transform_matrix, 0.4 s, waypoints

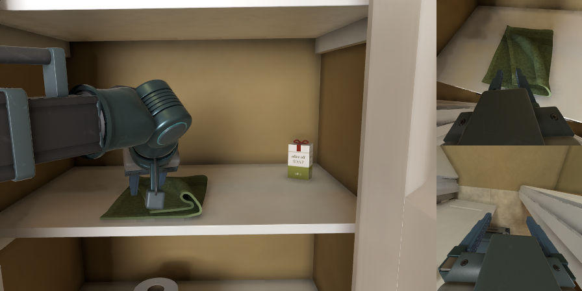R 793 -169 785, 0 0 -100, 0 -100 0, 80. L 299 751 873, -25 74 -63, 95 32 0, 30. Camera 432 131 1065, 0 98 -18, 100 0 -1
right matrix: 1.000 0.000 -0.002 0.793 0.000 -1.000 -0.001 -0.169 -0.002 0.001 -1.000 0.785; gripper: 0.080
left matrix: -0.199 0.948 -0.247 0.299 0.596 0.317 0.738 0.751 0.778 0.000 -0.628 0.873; gripper: 0.030

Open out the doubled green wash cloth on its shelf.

right matrix: 1.000 0.000 -0.001 0.793 0.000 -1.000 0.000 -0.169 -0.001 0.000 -1.000 0.785
left matrix: -0.266 0.932 -0.246 0.306 0.685 0.362 0.633 0.762 0.679 0.000 -0.734 0.848
